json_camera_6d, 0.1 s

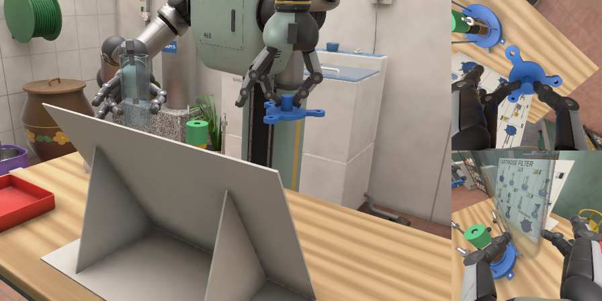R -188 -87 900, 18 65 -73, -98 5 -20, 51, tips 0 -36 144, 23 79 145, 0 33 146, -23 81 144. L 108 -92 758, -1 93 36, 99 5 -9, 15, tips 0 18 144, 23 -77 145, 0 -15 146, -23 -81 144. Camera 438, 2 -94 -35
{"right": {"position": [-0.188, -0.087, 0.900], "rotation": [0.094, -0.756, -0.648, -0.978, 0.050, -0.200], "gripper": 0.051, "thumb": [0.000, -0.036, 0.144], "index": [0.023, 0.079, 0.145], "middle": [0.000, 0.033, 0.146], "ring": [-0.023, 0.081, 0.144]}, "left": {"position": [0.108, -0.092, 0.758], "rotation": [0.106, -0.358, 0.928, 0.994, 0.050, -0.094], "gripper": 0.015, "thumb": [0.000, 0.018, 0.144], "index": [0.023, -0.077, 0.145], "middle": [0.000, -0.015, 0.146], "ring": [-0.023, -0.081, 0.144]}}

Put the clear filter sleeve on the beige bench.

{"right": {"position": [-0.221, -0.064, 0.907], "rotation": [0.040, -0.753, -0.656, -0.998, -0.005, -0.055], "gripper": 0.036, "thumb": [0.000, -0.014, 0.139], "index": [0.023, 0.078, 0.145], "middle": [0.000, 0.002, 0.136], "ring": [-0.023, 0.078, 0.145]}, "left": {"position": [0.108, -0.093, 0.758], "rotation": [0.106, -0.357, 0.928, 0.994, 0.050, -0.094], "gripper": 0.001, "thumb": [0.000, -0.002, 0.135], "index": [0.023, -0.078, 0.145], "middle": [0.000, 0.013, 0.132], "ring": [-0.023, -0.080, 0.145]}}
